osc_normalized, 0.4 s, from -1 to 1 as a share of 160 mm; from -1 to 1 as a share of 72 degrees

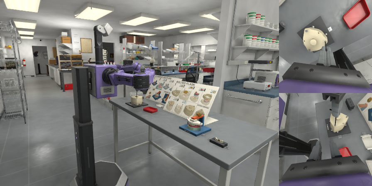R 341 -148 197, 0 70 -71, 100 -1 0, 30. L 406 -8 176, 0 0 -100, -65 -76 0, 4. Base. Camera -401 -1299 471, 53 82 -22, 84 -54 1

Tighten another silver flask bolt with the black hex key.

[0.000, 0.000, 0.000, 0.000, 0.000, 0.000, 0.37, 0.073, 0.042, 0.094, 0.001, -0.001, 0.426, 1.00, 0.000, 0.000, 0.000]
